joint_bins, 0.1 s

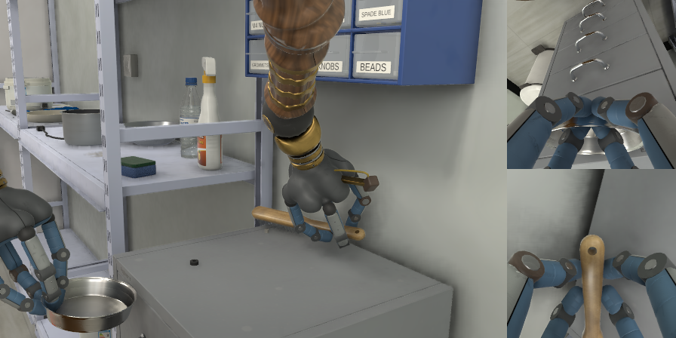R joints 7 63 -106 58 39 -41 -73, 851 93 41, 54 17 -82, -78 47 -41, 27, tips 0 -24 178, 25 1 178, 2 23 178, -23 0 177. L joints -67 -46 19 126 4 -60 -17, 336 144 -6, 35 -22 -91, -26 91 -31, 4, tips 0 12 178, 11 0 179, 0 -11 179, -10 -1 179. Torso joints 513. Camera 253 -629 350, 48 85 -21, 87 -49 1

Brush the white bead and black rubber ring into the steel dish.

128 128 128 128 128 128 128 15 129 128 128 128 128 128 128 128 128 128 128 128 128 128 128 128 128 128 128 0 128 128 128 128 128 128 128 128 128 128 128 128 128
